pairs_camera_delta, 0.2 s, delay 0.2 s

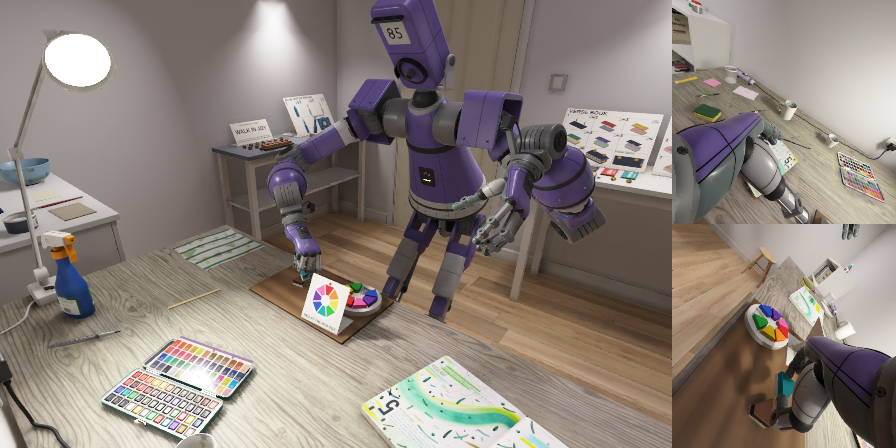R -84 140 1031, -15 95 28, 61 31 -73, 15, tips 17 25 107, 17 66 108, 6 44 64, -10 42 56. L 246 -3 710, -78 55 31, -7 -56 83, 96, tips 15 12 123, 21 -106 124, 4 -106 125, -13 -107 122. Base. Camera 1342, -1 -92 -40

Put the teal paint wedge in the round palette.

R: position x=+28 y=+1 z=-5 rotation rx=-0.2 ry=-15.9 rz=-7.0 grip=-15 thumb thumb_x=+0 thumb_y=+5 thumb_z=-2 index index_x=+1 index_y=-8 index_z=-3 middle middle_x=+0 middle_y=+0 middle_z=+0 ring ring_x=+0 ring_y=+0 ring_z=+1 | L: position x=+0 y=+0 z=+0
